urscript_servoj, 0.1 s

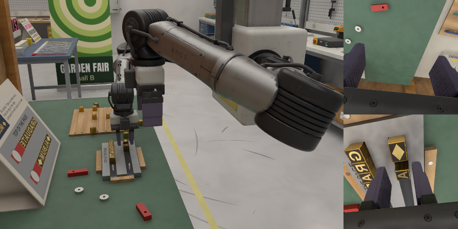R joints 84 36 -103 120 78 -78 -6, 413 -118 51, 0 0 -100, -100 -2 0, 33. L joints 107 70 -82 125 109 -106 57, 380 331 310, 0 0 -100, 0 100 0, 94. Torso joints 329. Base. Camera 464 1016 551, -18 -92 -34, -98 19 0
servoj([1.4720, 0.6361, -1.8023, 2.0934, 1.3568, -1.3596, -0.1024]) # right
rq_move(165) # right
servoj([1.8629, 1.2267, -1.4378, 2.1780, 1.8942, -1.8438, 1.0035]) # left
rq_move(0) # left
set_torso([0.329])
set_base([0.000, 0.000, 0.0000])

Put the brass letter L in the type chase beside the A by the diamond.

servoj([1.5066, 0.7233, -1.7976, 2.0585, 1.4033, -1.3565, -0.3704]) # right
servoj([1.8628, 1.2259, -1.4377, 2.1784, 1.8945, -1.8433, 1.0047]) # left
